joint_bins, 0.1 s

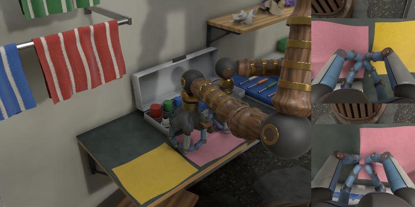R joints -29 4 -23 89 -2 -97 7, 391 106 796, -1 -10 -100, 71 70 -7, 25, tips 0 -24 175, 21 0 173, 0 21 173, -21 0 173. L joints -51 -27 39 110 11 -90 -30, 395 327 797, 0 10 -99, -70 71 7, 15, tips 0 20 172, 15 0 170, 0 -14 170, -13 0 169. Torso joints 567. Base. Camera -261 929 1541, 70 -50 -52, -60 -80 -5

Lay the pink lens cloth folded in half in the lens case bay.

128 128 128 128 128 128 128 60 128 128 128 128 128 128 128 128 128 128 128 128 128 128 128 128 128 128 128 59 128 128 128 128 128 128 128 128 128 128 128 128 128 128 128 128
